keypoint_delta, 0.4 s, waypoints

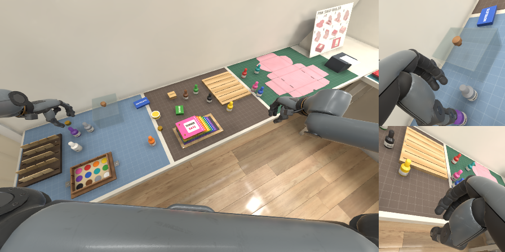R 366 486 376, -1 100 0, -1 0 100, 21, tips 17 28 123, 25 66 125, 6 66 124, -13 40 67. L -544 504 378, 1 100 -1, -14 -1 -99, 43, tips 17 -15 124, 26 -75 125, 6 -75 124, -13 -40 66. Base. Head 4 56. Camera 640, 0 83 56, 100 0 0

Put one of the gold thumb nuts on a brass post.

R500500500500500495500500504t500500500i500500500m500501500r500500500 L467511521527500510474499496t500497500i500500500m500500500r500500501
